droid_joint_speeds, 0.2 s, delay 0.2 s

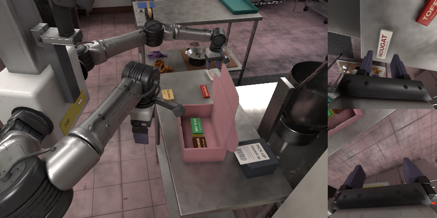R joints 126 41 -98 114 121 -93 72, 413 -153 274, 0 0 -100, 0 -100 0, 94. L joints 97 44 -106 44 99 -87 -71, 650 522 74, -1 3 -100, -93 -35 0, 46. Torso joints 237. Base. Camera 530 -600 778, -10 72 -69, 99 14 0

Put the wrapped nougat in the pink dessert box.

[0.00, 0.00, 0.00, 0.00, 0.00, 0.00, 0.00, 0.00, -0.16, -0.02, 0.04, -0.05, -0.02, 0.13, -0.02, 0.54, 0.000, 0.000, 0.000, 0.00]
